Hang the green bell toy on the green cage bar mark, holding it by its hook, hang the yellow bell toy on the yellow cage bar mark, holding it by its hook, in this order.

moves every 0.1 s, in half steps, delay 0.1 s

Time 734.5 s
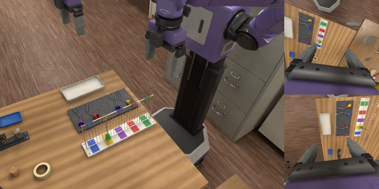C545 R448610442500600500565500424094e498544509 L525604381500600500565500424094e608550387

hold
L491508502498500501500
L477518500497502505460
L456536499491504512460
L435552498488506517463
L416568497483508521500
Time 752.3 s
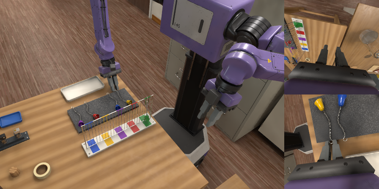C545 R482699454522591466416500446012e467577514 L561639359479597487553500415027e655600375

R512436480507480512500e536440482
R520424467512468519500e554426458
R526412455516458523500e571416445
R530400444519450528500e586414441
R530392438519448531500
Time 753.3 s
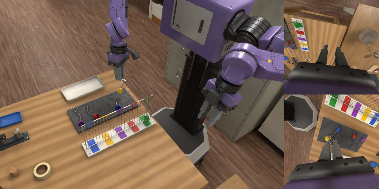C545 R490663434499599489458490410012e493550501 L561639359479597487553500415027e655600375

R507388408498456540500e563472484
R505388405495458539500e562476482
R505388405494458541500e559480482
R503388404494458541500e556486481
R505392399493458543500e553492477
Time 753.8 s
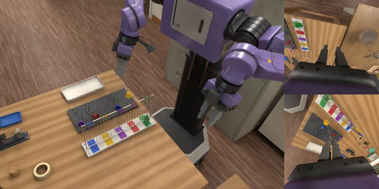C545 R491640416476596483492481402012e506544497 L561639359479597487553500415027e655600375

R508402390490456546500
R511426377486456547500e544512456
R515460366481456548500e526530442
R509502369478460543500e501548433
R493546384478466537500e477562432
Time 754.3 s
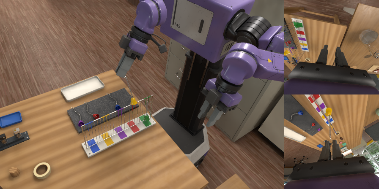C545 R493624392455583466528477407012e515545489 L561639359479597487553500415027e655600375

R473582410481474528500e454574437
R456604443486482518500e445576449
R448608469490488510500e445570462
R449602487492492506500e446566473
R455592497e455554482
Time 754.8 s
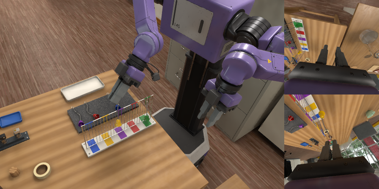C545 R486640377449571451545474415012e508559477 L561639359479597487553500415027e655601375

R461582505e468544485
R467570510e479532489
R474556513e487522493
R481540512e491516495
R489524509
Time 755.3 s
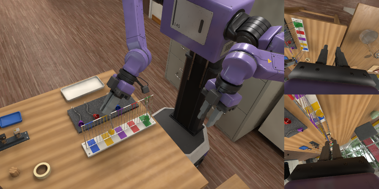C545 R479655378449569449547473416012e501568474 L561639359479597487553500415027e655600375

hold
hold
R500502503
hold
hold
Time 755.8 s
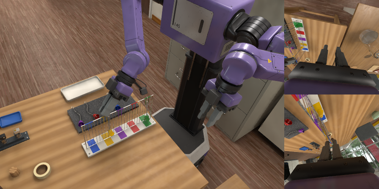C545 R478657379449569449547473416012e500569474 L561639359479597487553500415027e655600375

hold
R500506503
R497510505
R497514505
R497514505
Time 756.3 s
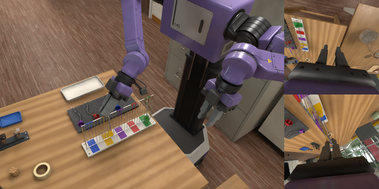C545 R478658379449569449546473416012e500569474 L561639359479597487553500415027e655600375

R498512504e493508501
R498510504e484512502
R500510503e480516503
R498510501e480516503
R498510501
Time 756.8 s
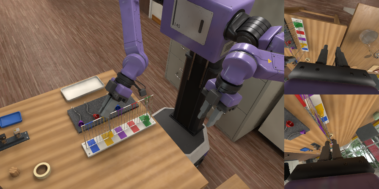C545 R478660380449569449547473416012e499571474 L561639359479597487553500415027e655600375

R498508501
hold
hold
R500502503
hold
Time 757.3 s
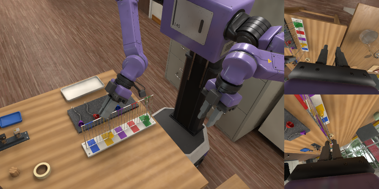C545 R477662380449569449547473416012e497572474 L561639359479597487553500415027e655600375

hold
hold
hold
hold
hold
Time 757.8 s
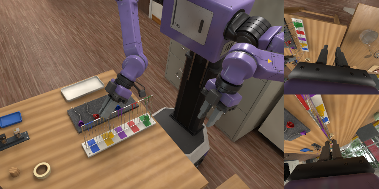C545 R477662380449569449546473416012e497572474 L561639359479597487553500415027e655600375

R500500500498500501515
hold
hold
R501488502500500500500
R502474503
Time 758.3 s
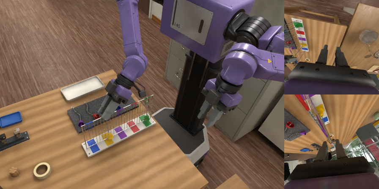C545 R477662380448569449547472416027e497572474 L561639359479597487553500415027e655600375

R507460505502500499500
R509452508505500496500
R514444515511500489500
R519434521520500480500e477472538
R524426524526500472500e466480541
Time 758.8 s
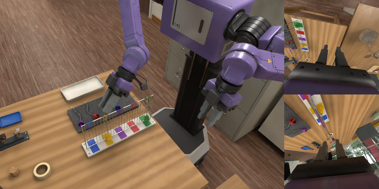C545 R479653382451572451546474415027e497567477 L561639359479597487553500415027e655600375

R528420529533500467500e464488538
R531424529533498467500e469496529
R528434526529498469500
R522454518523498477500
hold
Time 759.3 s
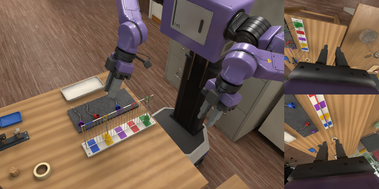C545 R484639387467589467541482411027e491564484 L561639359479597487553500415027e655600375

hold
hold
hold
hold
hold
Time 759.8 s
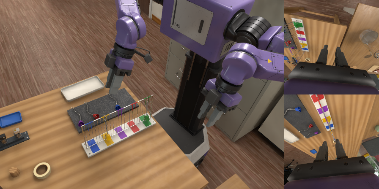C545 R485637388471591471541485410027e491565484 L561639359479597487553500415027e655600375

hold
hold
hold
hold
hold
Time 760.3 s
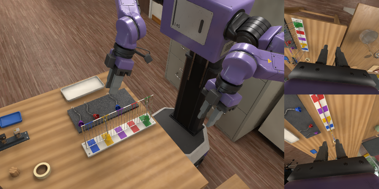C545 R485637388471591471541485410027e491565484 L561639359479597487553500415027e655600375

hold
hold
hold
hold
hold
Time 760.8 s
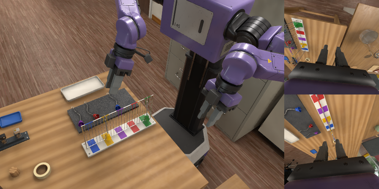C545 R485637388471591471541485410027e491565484 L561639359479597487553500415027e655600375

hold
hold
hold
hold
hold
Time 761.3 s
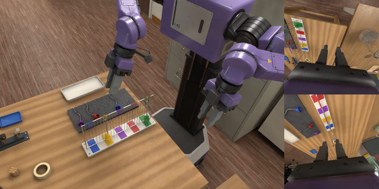C545 R485637388471591471541485410027e491565484 L561639359479597487553500415027e655600375

hold
hold
hold
hold
hold
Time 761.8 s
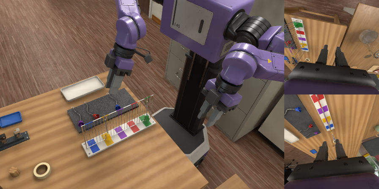C545 R485637388471591471541485410027e491565484 L561639359479597487553500415027e655600375

hold
hold
hold
